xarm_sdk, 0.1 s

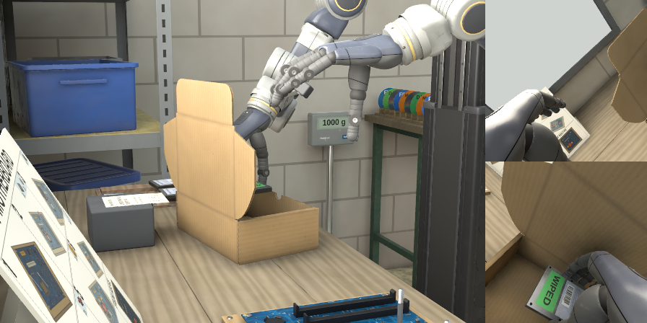R 468 4 924, 0 9 -100, 100 1 0, 65, tips 15 7 124, 20 86 125, 4 87 125, -12 87 122, -28 83 109. L 518 292 1083, 37 -21 -91, -78 45 -42, 96, tips 15 12 123, 21 -106 124, 4 -106 125, -13 -107 122, -28 -104 102. Base. Camera 1026 987 1186, -48 -85 -19, -87 49 -1
right.set_servo_cartesian([468.4, 4.0, 924.1, 179.9, -5.2, 90.6])
right.set_gripper_position(574)
right.move_thumb(14.8, 6.8, 124.4)
right.move_index(20.5, 86.4, 125.2)
right.move_middle(3.9, 86.7, 125.0)
right.move_ring(-12.3, 86.8, 121.7)
right.move_little(-27.7, 82.7, 109.0)
left.set_servo_cartesian([517.8, 291.8, 1082.8, -154.9, 0.3, -119.9])
left.set_gripper_position(850)
left.move_thumb(15.1, 12.0, 123.1)
left.move_index(21.1, -105.7, 124.2)
left.move_middle(4.0, -106.2, 125.3)
left.move_ring(-12.5, -106.9, 121.5)
left.move_little(-28.1, -104.4, 102.2)
base.move(0.0, 0.0, 0.0)

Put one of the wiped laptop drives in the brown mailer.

right.set_servo_cartesian([468.9, 4.1, 916.5, 179.9, -5.2, 90.6])
right.set_gripper_position(446)
right.move_thumb(14.5, 28.7, 122.4)
right.move_index(21.0, 74.5, 124.2)
right.move_middle(4.1, 80.1, 124.3)
right.move_ring(-12.7, 83.8, 121.7)
right.move_little(-27.6, 82.5, 109.1)
left.set_servo_cartesian([517.6, 291.7, 1082.9, -154.9, 0.4, -119.9])
